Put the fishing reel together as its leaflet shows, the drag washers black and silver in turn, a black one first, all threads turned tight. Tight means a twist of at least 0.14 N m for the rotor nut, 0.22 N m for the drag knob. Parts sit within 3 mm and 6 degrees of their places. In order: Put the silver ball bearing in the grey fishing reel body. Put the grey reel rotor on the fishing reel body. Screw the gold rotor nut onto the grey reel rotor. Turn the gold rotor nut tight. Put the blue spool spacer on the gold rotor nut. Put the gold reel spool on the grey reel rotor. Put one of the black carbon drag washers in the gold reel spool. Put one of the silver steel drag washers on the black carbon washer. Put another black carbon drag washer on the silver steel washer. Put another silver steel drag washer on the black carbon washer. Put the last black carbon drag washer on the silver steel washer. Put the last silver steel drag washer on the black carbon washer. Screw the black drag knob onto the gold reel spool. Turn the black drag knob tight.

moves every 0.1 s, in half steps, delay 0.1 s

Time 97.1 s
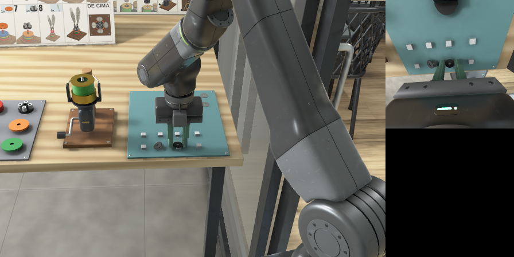C537 R497680475500600500600500509024e518547423

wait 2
R502484499
R499464498
R487434500
R471414502
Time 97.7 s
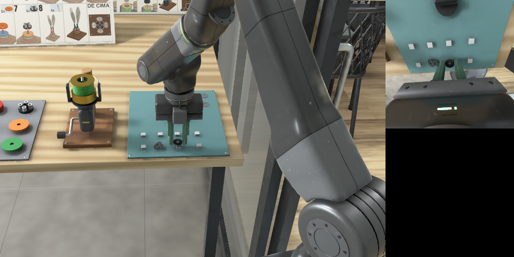C537 R497677475500600500600500509023e519545422

R451408507
R437414508
R423422511
R418428513
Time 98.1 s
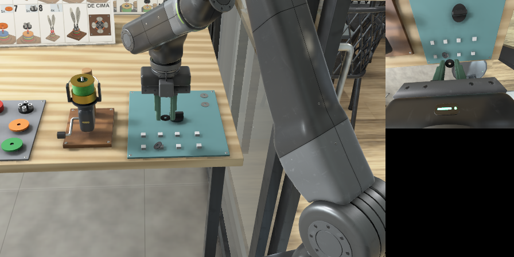C537 R488658477500600500600500509023e520540414

R413434513
R409438512
R405444514501500502500
R403450514
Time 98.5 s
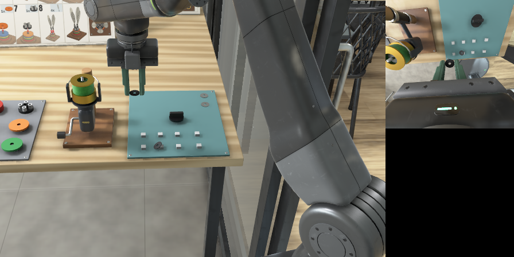C537 R469644480501600500600499509023e515542412

R403458514
R405468514
R425488510
R451504507
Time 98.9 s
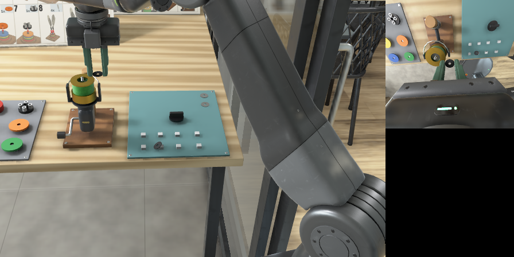C537 R450636483500600500600500509023e504551415

R476510505
R492508501
hold
R504500499
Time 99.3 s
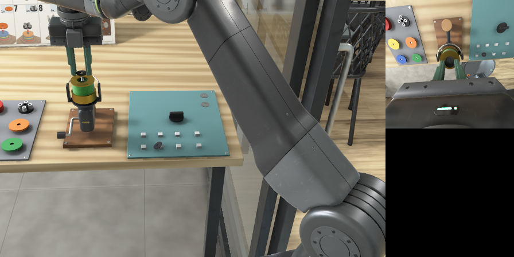C537 R440637485500600500600500509023e499556417

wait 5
R504498499
hold
hold
hold
R503506497
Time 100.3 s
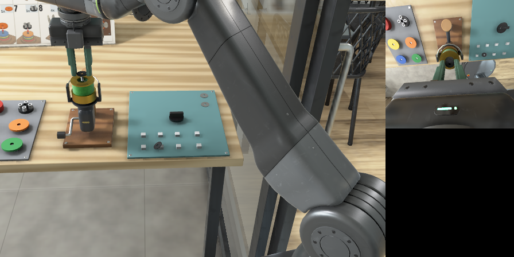C537 R440637485500600500600500509023e499556417

R503512497
R502514499
R502512499
hold
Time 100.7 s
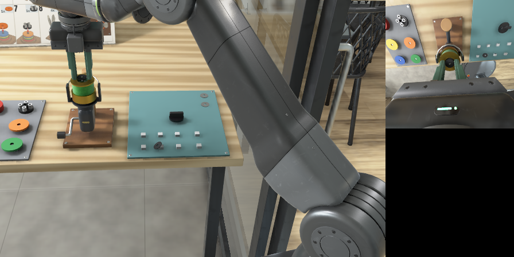C537 R440640485500600500600500509023e499556417

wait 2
R504498499
R504498499500500500510
R502498499500500500507
R502500499
hold
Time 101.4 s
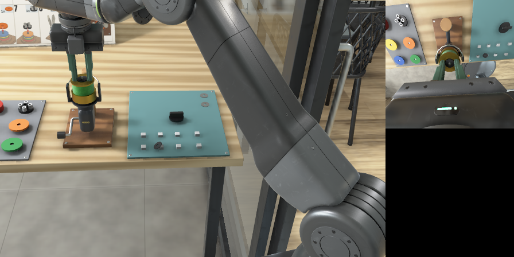C537 R440640485500600500600500509023e499557417

hold
hold
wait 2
R504484499
R509472501500500500503
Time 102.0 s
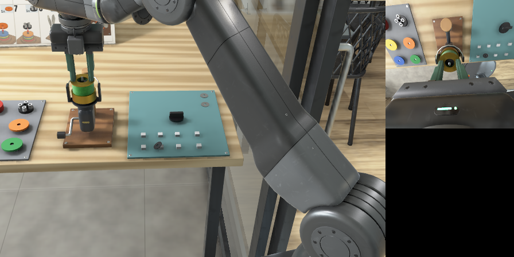C537 R440640485500600500600500509030e499557417

R528472511
R549484523
R573500537
R589514546
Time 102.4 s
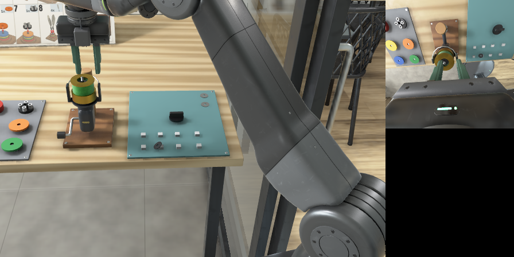C537 R444636486500600500600500509033e502554418

R597526550
R597532550
R594536548
R594538547
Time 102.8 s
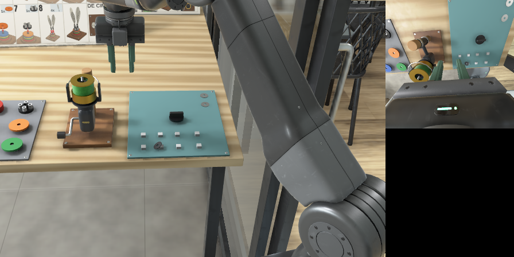C537 R465641498500600500600500509033e511552423

R594542547
R594544547
R592548547
R589550546
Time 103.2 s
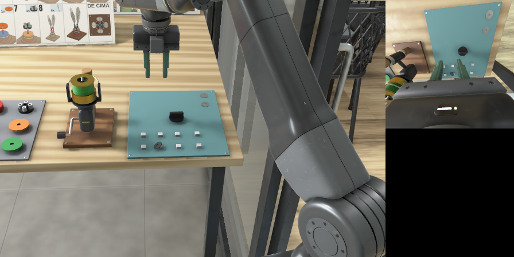C537 R485651508500600500600500509033e518553431

R587554545
R586554543
R583560540
R574562539
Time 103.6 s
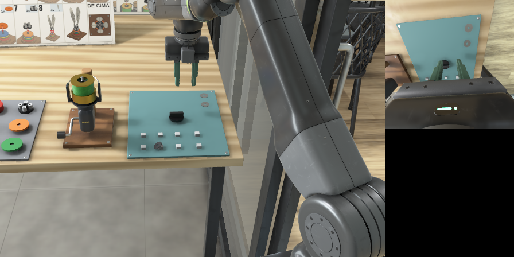C537 R503662518500600499600500509033e525558440

R555558529
R534546517
R515528505
R506516500
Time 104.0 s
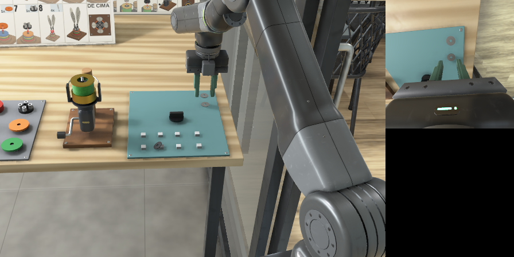C537 R515675525500600500600500509033e530565448

hold
hold
hold
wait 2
R499498498
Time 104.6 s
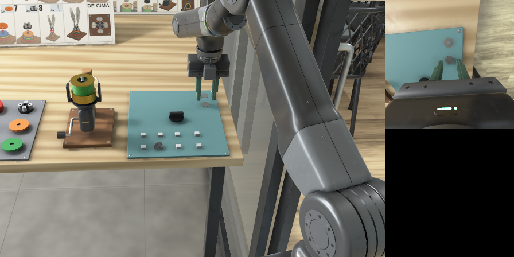C537 R516677525500600500600500509033e530567449

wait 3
R499510498
R499520498
R500524500
R502518499
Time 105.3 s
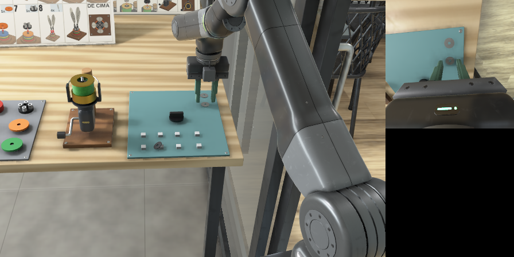C537 R516679525500600500600500509033e529568449

R501510497
hold
hold
R501500497500500500491
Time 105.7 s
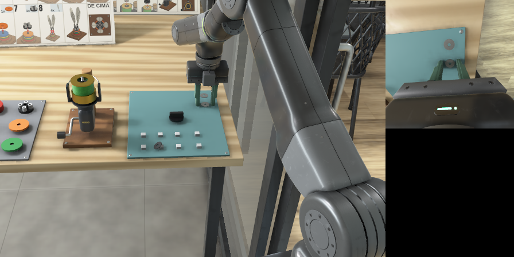C537 R516682525500600500600500509033e529569450

hold
hold
hold
R500502500500500500496
R500502500500500500494
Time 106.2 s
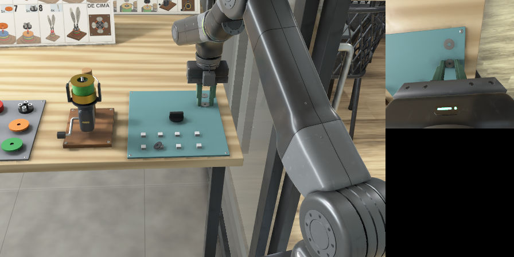C537 R516682525500600500600500509022e529569450

hold
hold
R501502497
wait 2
R501486497
R499466496
R483440489500496500500
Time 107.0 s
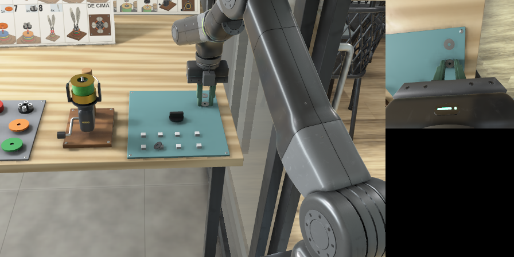C537 R516681525500600500600500509022e529569450

R465426479500492500500
R444424469500488500500
R430428460500486500500
R421432454500486500500
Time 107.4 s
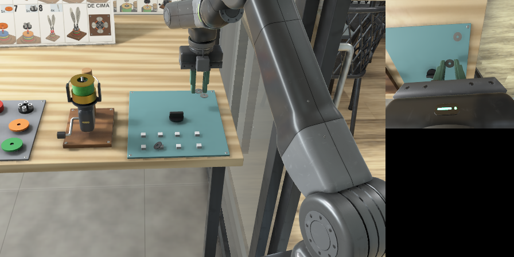C537 R509667521500600500599500514022e527561443

R417438454500486500500
R417444454500486500500
R414446453498484501500
R412448451498484501500
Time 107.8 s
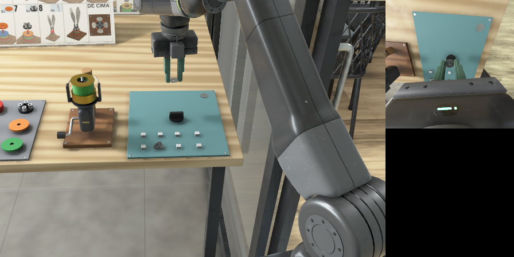C537 R491654512500600500597499525022e520554434

R411452450500484500500
R411454450501486502500
R411454450501486502500
R411460450500484500500
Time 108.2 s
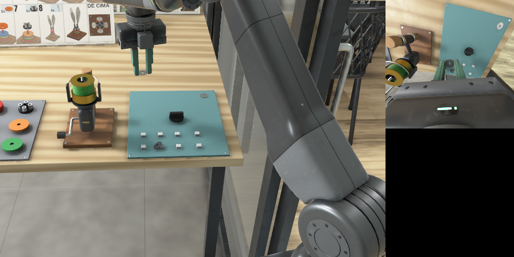C537 R471644501500600500593500536022e513551425

R410464448500484500500
R409470448498486501500
R414476451498488501500
R432490461501490502500
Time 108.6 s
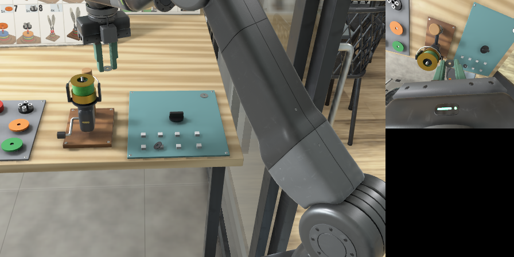C537 R451636491500600500589500546022e505553419

R454502474501494502500
R478506487
R493508494
R501504497
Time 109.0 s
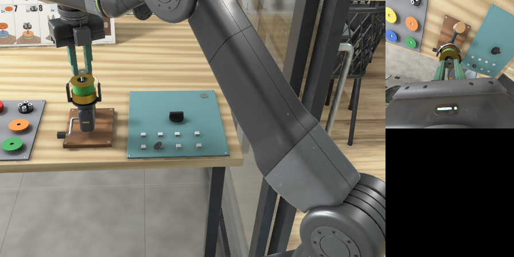C537 R440636485500600500586500550022e499556416

hold
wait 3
R504498500
R506498500
hold
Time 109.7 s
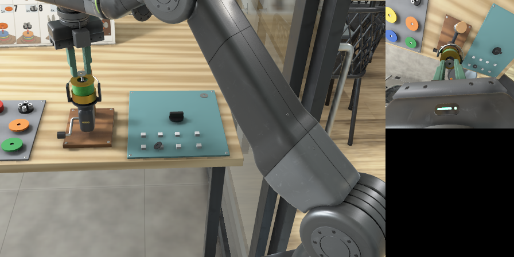C537 R440637485500600500586500550022e499556416

hold
hold
R501506497
R501514497
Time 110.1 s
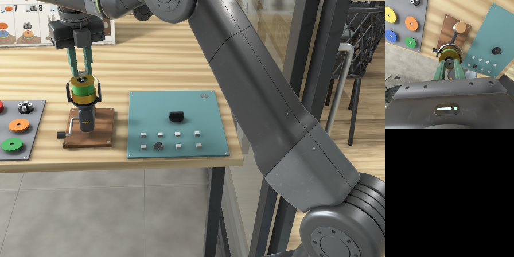C537 R440637485500600500586500550022e499556416

R501516497
R503512497
R503506497
hold
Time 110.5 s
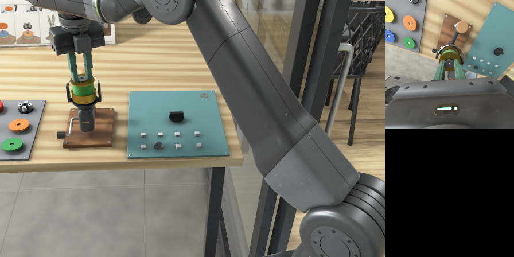C537 R440640484500600500586500550022e499556417

hold
R502498499500500500510
R502500499500500500508
hold
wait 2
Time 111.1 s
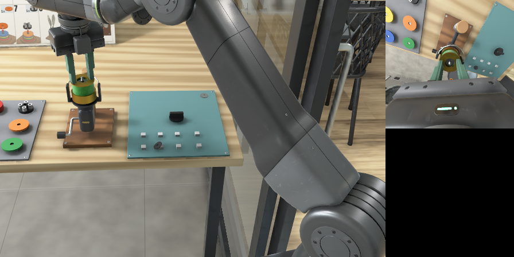C537 R440640484500600500586500550032e499557417

hold
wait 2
R504482499500500500503
R506466498500498500500
R517456494501490497500
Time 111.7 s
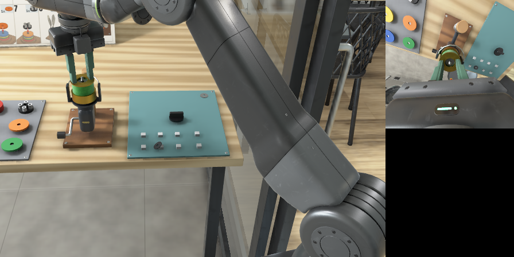C537 R440639484500600500586500550030e499556417

R530460489500480494500
R547476483499472492500
R561500480500468489500
R566518478500466487500
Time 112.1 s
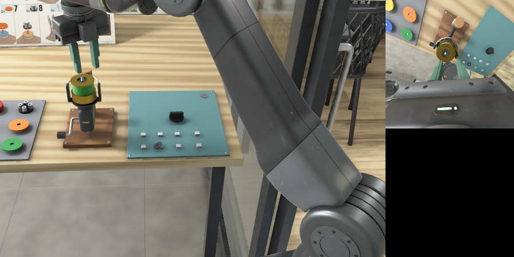C537 R445632482504600500579497561033e502551414

R563530479498464488500
R560540482496464489500
R556544484496464489500
R554546484496464489500
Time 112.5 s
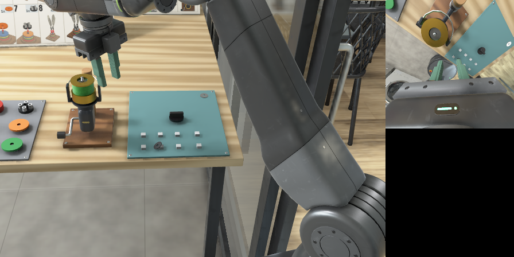C537 R459639478512599501560492580033e507546412

R550550486495464487500
R547554489495466487500
R545556490493466488500
R544556492493466488500
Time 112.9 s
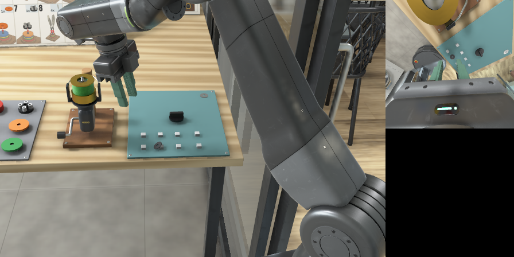C537 R469650476521598502536491593033e507546412

R542558493493466488500
R538560494491466488500
R537560495491466488500
R531556497492470490500
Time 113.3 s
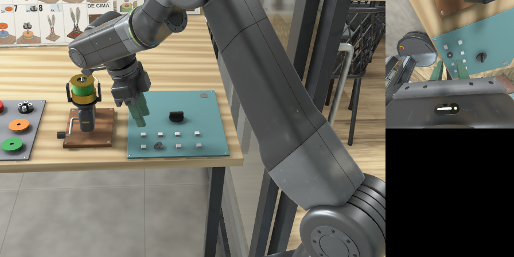C537 R477663474529596502510495599033e505550415

R525550497493476492500
R518536498496486495500
R513522500
R506508500
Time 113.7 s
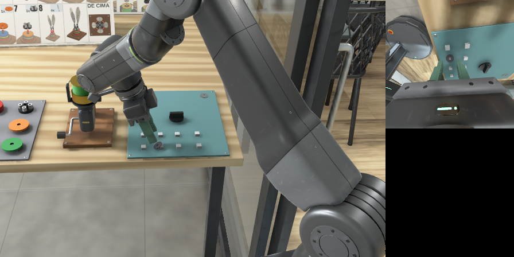C537 R483674474535594503492500600033e501555418

hold
hold
R504504499
R506510500
